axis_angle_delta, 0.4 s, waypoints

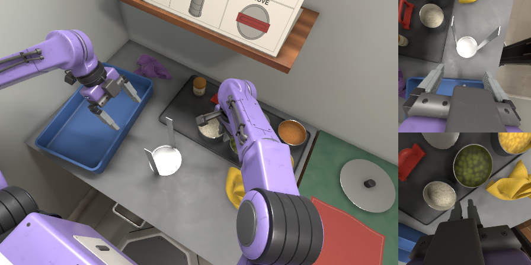R 561 11 124, -1 -1 -100, -46 -89 1, 17. L 411 270 223, 4 -42 -90, -100 -9 0, 94. Base. Camera 219 -79 798, 40 22 -89, 55 -84 4

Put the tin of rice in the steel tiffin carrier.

right position: 1.5 2.2 -4.9; rotation: 0.20 -0.16 -0.97 2.3
left position: 0.0 0.0 0.0; rotation: -0.45 0.72 -0.53 0.1; gripper: 9.4
base: 0.0 0.0 0.0
